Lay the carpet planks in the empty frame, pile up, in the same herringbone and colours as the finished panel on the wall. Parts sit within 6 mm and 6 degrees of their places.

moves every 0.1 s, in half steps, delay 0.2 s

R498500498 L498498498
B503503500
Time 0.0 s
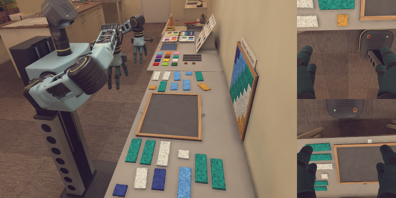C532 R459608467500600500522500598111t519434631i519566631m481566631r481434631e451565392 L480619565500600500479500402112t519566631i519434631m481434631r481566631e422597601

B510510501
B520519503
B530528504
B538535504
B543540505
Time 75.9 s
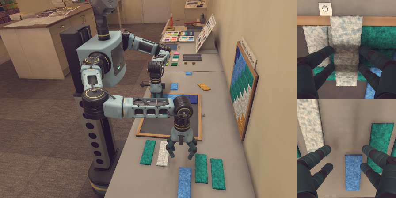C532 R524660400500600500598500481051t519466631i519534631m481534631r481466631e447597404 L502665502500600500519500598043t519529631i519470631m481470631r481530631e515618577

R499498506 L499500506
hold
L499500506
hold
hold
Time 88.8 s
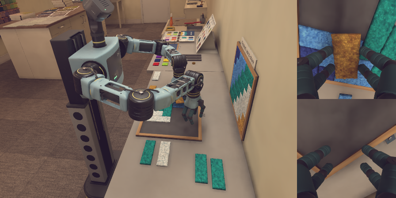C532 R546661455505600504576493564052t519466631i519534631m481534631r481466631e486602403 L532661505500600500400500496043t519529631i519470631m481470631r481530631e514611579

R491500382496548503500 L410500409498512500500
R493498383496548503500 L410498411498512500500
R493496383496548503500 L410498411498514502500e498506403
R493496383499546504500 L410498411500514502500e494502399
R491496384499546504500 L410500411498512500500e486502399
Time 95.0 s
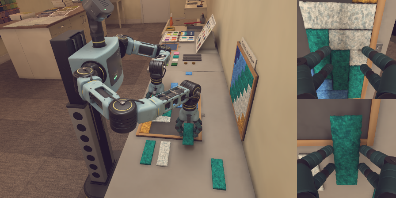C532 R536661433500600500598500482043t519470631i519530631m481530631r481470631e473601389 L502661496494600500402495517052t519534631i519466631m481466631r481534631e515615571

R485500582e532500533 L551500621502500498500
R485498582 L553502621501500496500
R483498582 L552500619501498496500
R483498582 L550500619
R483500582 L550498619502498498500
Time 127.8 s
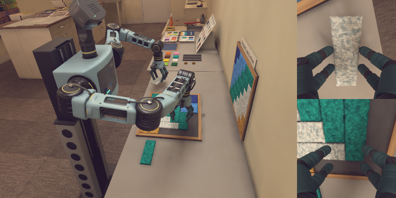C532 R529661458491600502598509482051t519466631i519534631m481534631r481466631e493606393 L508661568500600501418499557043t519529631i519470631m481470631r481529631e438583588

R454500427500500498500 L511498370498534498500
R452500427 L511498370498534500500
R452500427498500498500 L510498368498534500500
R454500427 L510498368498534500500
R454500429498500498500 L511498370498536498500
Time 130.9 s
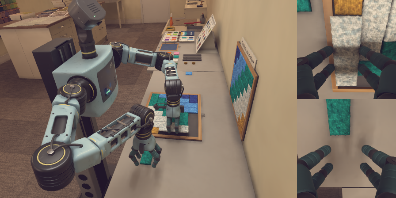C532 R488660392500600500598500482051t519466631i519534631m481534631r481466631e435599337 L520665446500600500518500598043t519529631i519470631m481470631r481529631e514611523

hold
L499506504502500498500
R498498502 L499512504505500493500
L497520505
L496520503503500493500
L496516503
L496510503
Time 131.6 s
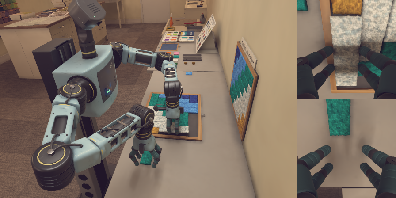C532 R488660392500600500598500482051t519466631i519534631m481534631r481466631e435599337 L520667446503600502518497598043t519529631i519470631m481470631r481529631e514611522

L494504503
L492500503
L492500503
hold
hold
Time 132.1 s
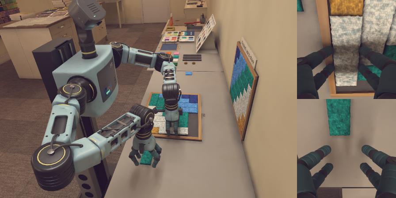C532 R488660392500600500598500482051t519466631i519534631m481534631r481466631e435599337 L520669447505600503518497598043t519529631i519470631m481470631r481529631e514612522

Li500504499m500504499r500496499
Lt500499500i500501500m500502500r500499500
Lt500501500i500499500m500499500r500501500
Lt500503500i500497500m500497500r500503500
Lt500504500i500496500m500496500r500503500
Lt500503500m500497500
Lr500502500
hold
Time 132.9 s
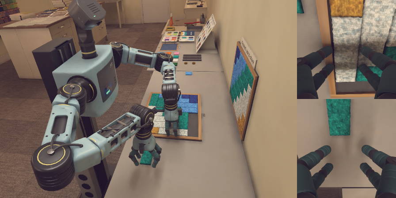C532 R488660392500600500598500482051t519466631i519534631m481534631r481466631e435599337 L519669447504600502518497598049t519533631i519468631m481467631r481532631e514613522

L498496500i500498500
L498480500i500497500
L499462506500498500500i500499500
L507454527500490500500
L516460554500478502500i500501500
L530474586500468502500
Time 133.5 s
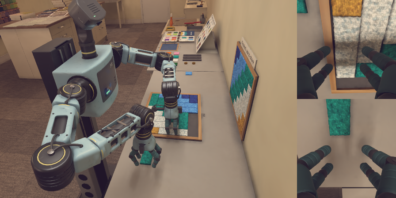C532 R488660392500600500598500482051t519466631i519534631m481534631r481466631e435599337 L519665447505600502517497598052t519533631i519465631m481466631r481533631e514611522

L539488611500464502500
L543496624498460500500e477490608
L544500628500460500500e469486609
L542498629500460500500
L542498629500460502500
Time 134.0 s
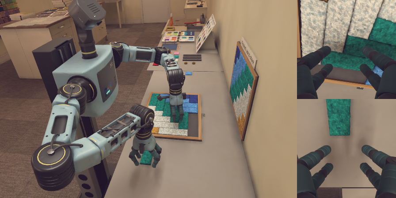C532 R488660392500600500598500482051t519466631i519534631m481534631r481466631e435599337 L527661468503600502492498600052t519533631i519466631m481466631r481533631e512609540

L544500628500460502500
L544500628500460502500
L544500628500460500500
L544500628500460500500
L544500628500460500500
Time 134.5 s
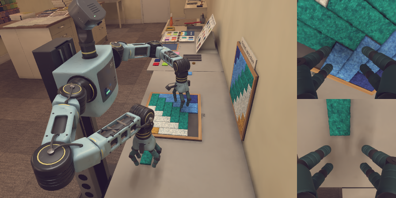C532 R488660392500600500598500482051t519466631i519534631m481534631r481466631e435599337 L536661494501600502465498594052t519533631i519466631m481466631r481533631e502606562

L544498628500460500500
L543498626500460500500
L543500626500460500500
L543500626502460500500e472484523
L544498628502460500500e477482518
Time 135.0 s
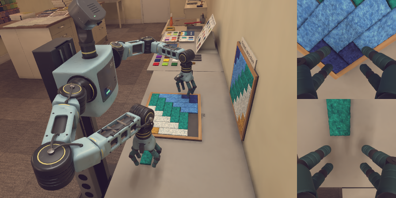C532 R488660392500600500598500482051t519466631i519534631m481534631r481466631e435599337 L547661525500600501435499576052t519533631i519466631m481466631r481533631e490603574

L544498628502460498500
L543498626500460498500
L543496626500460498500
L543496626500460498500
L543494624500460500500
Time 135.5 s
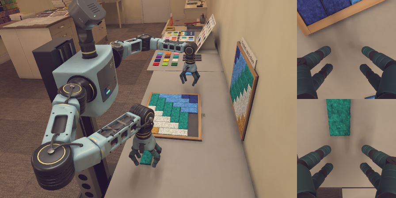C532 R488660392500600500598500482051t519466631i519534631m481534631r481466631e435599337 L558661554499600500415499552052t519533631i519466631m481466631r481533631e485600578

L542494620502460500500
L536496605502462498500
L527496582502468498500
L517496548502480498500
hold
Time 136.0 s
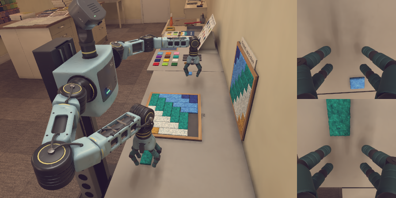C532 R488660392500600500598500482051t519466631i519534631m481534631r481466631e435599337 L567660581499600499403499524052t519533631i519466631m481466631r481533631e490601575

hold
hold
hold
hold
hold
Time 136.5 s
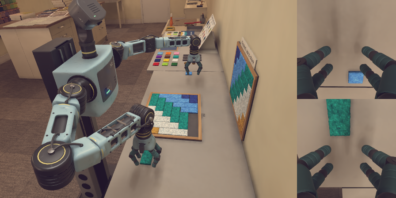C532 R488660392500600500598500482051t519466631i519534631m481534631r481466631e435599337 L569660585500600500402500518052t519533631i519466631m481466631r481533631e493601572

hold
L497498496
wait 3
B500501500
B497509500
B493523500
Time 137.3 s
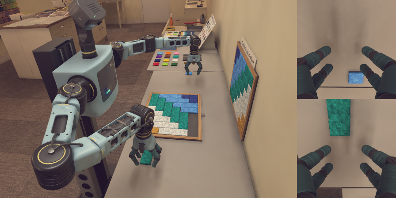C532 R488660392500600500598500482051t519466631i519534631m481534631r481466631e435599337 L569660585500600500402500518052t519533631i519466631m481466631r481533631e493601573

B489538500
B486546501
B486547501
B488540500
B492527500
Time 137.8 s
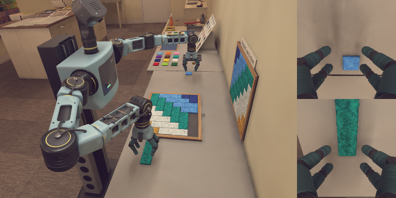C532 R486660410500600500598500482051t519466631i519534631m481534631r481466631e434599351 L566660603500600500402500518052t519533631i519466631m481466631r481533631e491601587

B496511500
hold
hold
hold
L497502507500498500500
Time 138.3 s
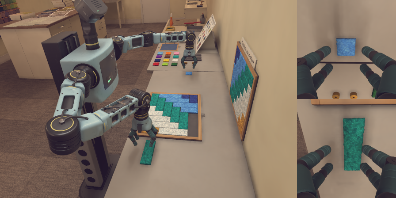C532 R485660419500600500598500482051t519466631i519534631m481534631r481466631e432599364 L565660612500600500402500518052t519533631i519466631m481466631r481533631e490601600

hold
hold
hold
L497500496
L498516498
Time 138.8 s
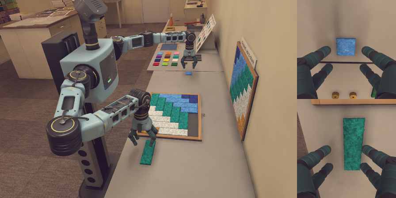C532 R485660419500600500598500482051t519466631i519534631m481534631r481466631e432599364 L565660612500600500401500517052t519533631i519466631m481466631r481533631e490601599

L500536500
L500548500
L500550500
L500542498
L500532498
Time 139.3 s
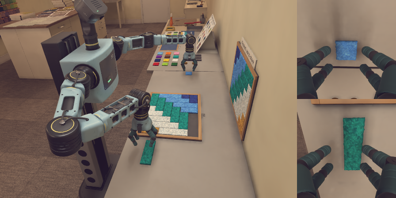C532 R485660419500600500598500482051t519466631i519534631m481534631r481466631e432599364 L566667612500600500401500517052t519533631i519466631m481466631r481533631e490603598

L498518498
L498510498
hold
hold
hold
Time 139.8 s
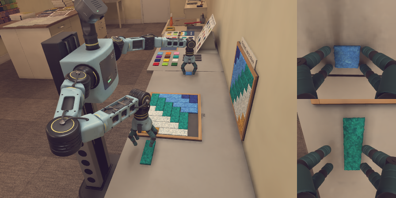C532 R485660419500600500598500482051t519466631i519534631m481534631r481466631e432599364 L566673612500600500401500517052t519533631i519466631m481466631r481533631e491606597

Lt500495500i500505500m500505500r500495500
hold
Lt500495500i500505500m500505500r500495500
Lt500499500
Lt500496500i500507499m500507499r500493499
hold
L498496500t500496499
L498480500t500497499
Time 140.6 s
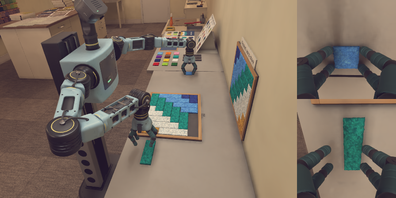C532 R485660419500600500598500482051t519466631i519534631m481534631r481466631e432599364 L566673612500600500401500517044t519529631i519470631m481470631r481530631e491606597

R500500500 L497462494
L495450474
R500498500 L493448448
R502498500 L489456417
L485466393
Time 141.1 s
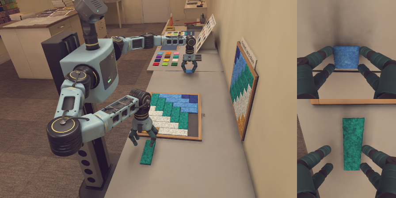C532 R485660419499600500598500482051t519466631i519534631m481534631r481466631e433599364 L566666610500600500401500517043t519529631i519470631m481470631r481530631e490604598

R502500500 L484480379
R502500500 L483490375e504498497
L483496375e509498492
R502500500 L483498375
L483500375
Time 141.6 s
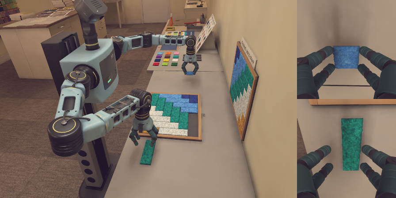C532 R486660419499600500598500482051t519466631i519534631m481534631r481466631e434599364 L563661586500600501401500517043t519529631i519470631m481470631r481530631e488603601

R502500502 L483500373498502500500
L483500375
R502498502 L483498375
L483498375
R502498500 L483498375
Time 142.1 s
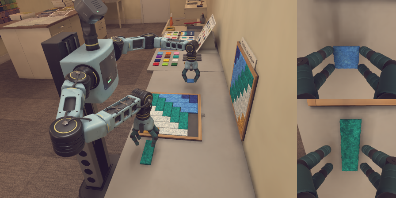C532 R487660419500600500598500482051t519466631i519534631m481534631r481466631e434600364 L560661558500600501402500518043t519529631i519470631m481470631r481530631e492604597

L483500375
R502500500 L485498375e543504435
R502500502 L486498377
L484498377
R500500502 L484500377
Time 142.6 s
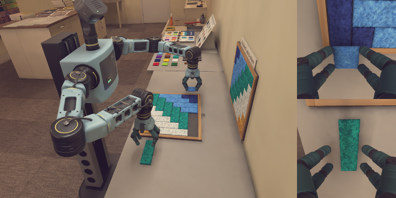C532 R488660419500600500598500482051t519466631i519534631m481534631r481466631e435600364 L557661532500600501402500518043t519529631i519470631m481470631r481530631e501607585

R502498502 L484500377
L484498377
R502498502 L484498377
L484502377
R502500502 L484506381e512496398
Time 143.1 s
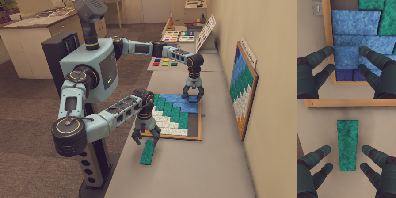C532 R489660420500600500598500482051t519466631i519534631m481534631r481466631e436600365 L554661501500600501402500518043t519529631i519470631m481470631r481530631e509609566

L486514399
R500498502 L488520421
L492518455
L496510480
hold
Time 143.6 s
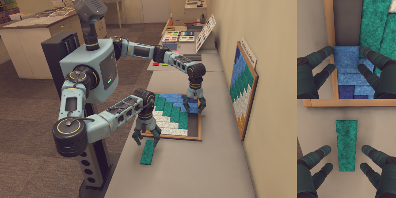C532 R489660419500600500598500482051t519466631i519534631m481534631r481466631e437600365 L551663479500600501402499518043t519529631i519470631m481470631r481530631e512609545

hold
hold
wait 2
L499498504
L497498507
hold
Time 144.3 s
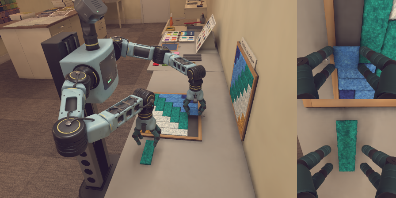C532 R489660420500600500598500482051t519466631i519534631m481534631r481466631e436600365 L551665476500600500402500518043t519529631i519470631m481470631r481530631e511609543

hold
hold
hold
R497518496 L499508504500502502500
R497536492 L497516507501502506500
R498550490 L497522505
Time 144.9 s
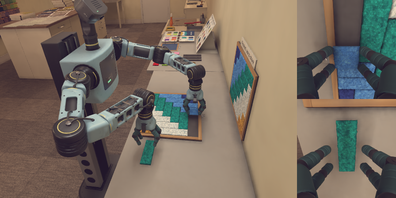C532 R489660420500600500598500482051t519466631i519534631m481534631r481466631e436600365 L550665477500600500402500518043t519529631i519470631m481470631r481530631e511609543

R498550490 L496522503501500504500
R497544494 L498516502
R496534499 L498510502
R498520502 L499504504
R498510502
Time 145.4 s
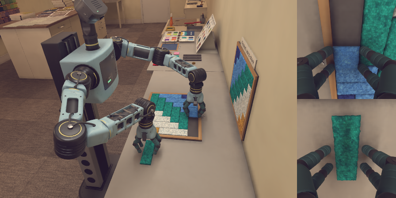C532 R489671417499600500598501482051t519466631i519534631m481534631r481466631e435602365 L550669477497600501402497519043t519529631i519470631m481470631r481530631e511611542

hold
R498500502
R498500502
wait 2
Rt500505500i500495500m500495500r500505500 Lt500499500i500503500m500503500r500497500
Lt500501500i500501500m500501500r500501500
Rt500505500r500505500 Lt500502500i500498500m500498500r500502500
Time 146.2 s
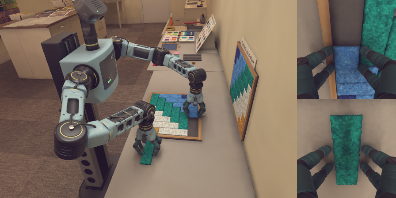C532 R489673417500600500598500482051t519466631i519534631m481534631r481466631e435603365 L550669478497600501402497519043t519529631i519470631m481470631r481530631e511611542

Rt500502500i500496500m500496500r500504500 Lt500504500i500496500m500496500r500504500
Rt500504500i500493499m500493499r500507499 Lt500503500
Rr500506499 Lr500502500
Rt500503499 Lm500497500
hold
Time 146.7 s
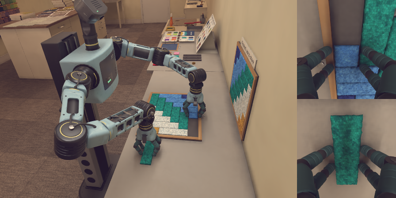C532 R489673417500600500598500482043t519471631i519531631m481530631r481471631e435603365 L550669478497600501402497519051t519533631i519466631m481467631r481534631e511611542

R498490502 L499488504
R498470502 L499470504m500498500
R507454507 L495456515m500499500
R521448516 L486454535m500501500
R542454529 L477462565m500501500
R560462540 L472474591
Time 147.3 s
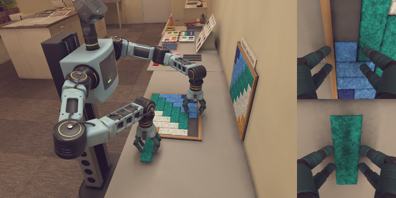C532 R490668418500600500598500482043t519471631i519530631m481530631r481471631e435602365 L550664479497600501402497519051t519533631i519466631m481465631r481534631e511610543

R572474548 L465480610500500500500e486496614
R576484551 L462476617e477492620
R576492551e587506541 L459472619500500500500e468488618
R576498551 L459468619e461486611
R576500551 L459468619
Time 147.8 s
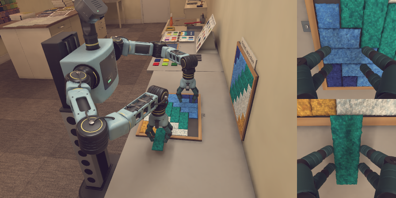C532 R504661427499600500598501482043t519471631i519530631m481530631r481471631e451604370 L543658500498600500402498519051t519534631i519466631m481466631r481534631e510609565

R576500551 L461468619
R576500549 L461468619500500500500
R576498549 L461468619
R576498549 L460468617
R576498549 L460468617
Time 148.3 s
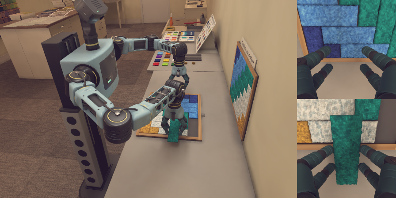C532 R520661437499600500598501482043t519471631i519530631m481530631r481471631e468605381 L536652523499600500402499519051t519534631i519466631m481466631r481534631e498605590

R576502547 L460466617
R576506547 L460466617502498500500
R571512544 L464468606
R559520536 L469474589
R541522523 L477482561
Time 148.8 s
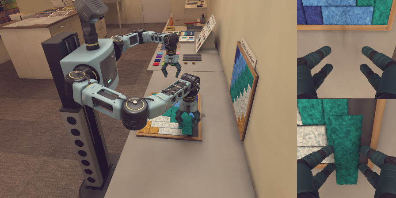C532 R539661449498600500598502482043t519471631i519530631m481530631r481471631e481606397 L527644552500600499402500518052t519534631i519466631m481466631r481534631e478598608

L487490531
R506508501
L498498500
hold
R498498498500500498500
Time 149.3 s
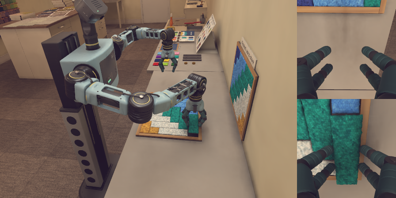C532 R546665454499600500598501482043t519471631i519530631m481530631r481471631e486607407 L523641562500600500402500518052t519534631i519466631m481466631r481534631e466594613

hold
hold
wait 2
R497500496 L497498496
L497498494
hold
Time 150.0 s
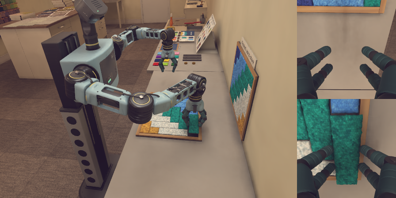C532 R546665454500600500598500482043t519471631i519530631m481530631r481471631e486607406 L523641563500600500402500518052t519534631i519466631m481466631r481534631e466594613

R497498496
hold
hold
R496506501498500502500
R494512503495502507500
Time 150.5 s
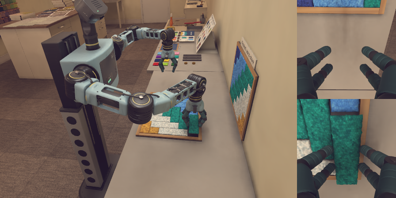C532 R546665453500600500598500482043t519471631i519530631m481530631r481471631e486607406 L523641562500600500402500518052t519534631i519466631m481466631r481534631e467594613

R494518503495500507500
R496520501497500505500
R498516500
R498510498
R498504500
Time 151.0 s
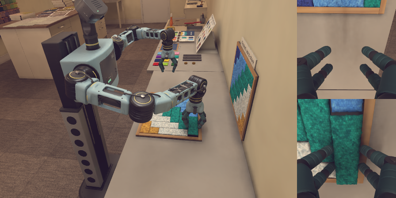C532 R546668454496600497598503482043t519471631i519530631m481530631r481471631e487608409 L523641562500600500402500518052t519534631i519466631m481466631r481534631e467594613

R498500502
hold
hold
hold
hold
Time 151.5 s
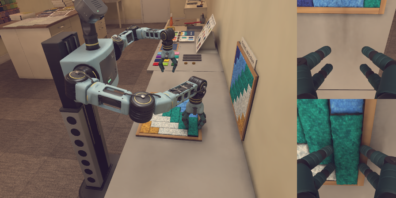C532 R546669454496600497598503482043t519471631i519530631m481530631r481471631e487609410 L523641562500600500402500518052t519534631i519466631m481466631r481534631e467594613

Rt500501500i500497499m500497499r500503499
Rt500499500i500499500m500499500r500499500
Rt500498500i500502500m500502500r500498500
Rt500496500i500505500m500505500r500496500
Rt500495500i500506500m500506500r500494500
Rr500495500
R498500498r500497500
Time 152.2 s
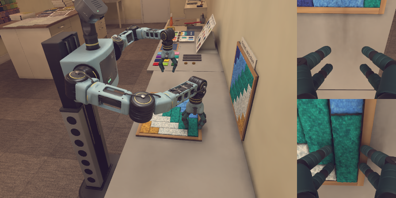C532 R546669454496600497598503482049t519468631i519533631m481533631r481468631e487609410 L523641562500600500402500518052t519534631i519466631m481466631r481534631e467594613

Ri500501500m500501500
R498490498e504486501
R498470498e506480501
R494456489
R483454475
R471458452
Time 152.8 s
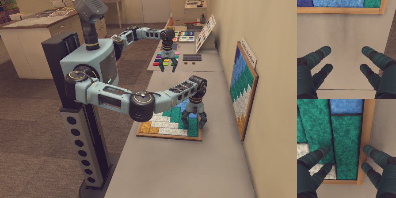C532 R546668454496600497598503482055t519464631i519536631m481536631r481464631e487607409 L523641562500600500402500518052t519534631i519466631m481466631r481534631e467594613

R459460430502500498500
R452456417 L498498498
R449452412
R449450412502500500500
R449450412
